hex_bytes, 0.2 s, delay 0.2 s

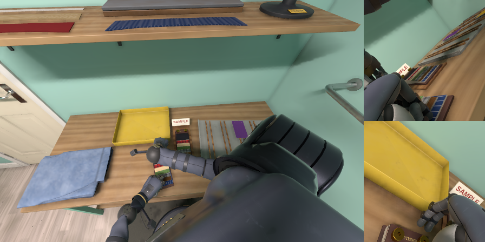R -129 737 363, 0 100 4, -1 -4 100, 29, tips 15 25 124, 24 68 126, 6 68 125, -10 40 66, -21 39 60. L -97 778 193, 29 87 41, -49 50 -71, 0, tips 21 -44 80, 17 -47 124, 6 -44 75, -10 -40 66, -22 -38 60. Base. Head -42 52. Camera 796, 0 79 62, 100 0 0

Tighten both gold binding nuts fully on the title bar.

7C38038027FD80678EBCD8078257FA8007DF7F38007EB7F9800800800800800800800800800800800800FFF8008008007F27EE802800800800800800800800800800800800800800800
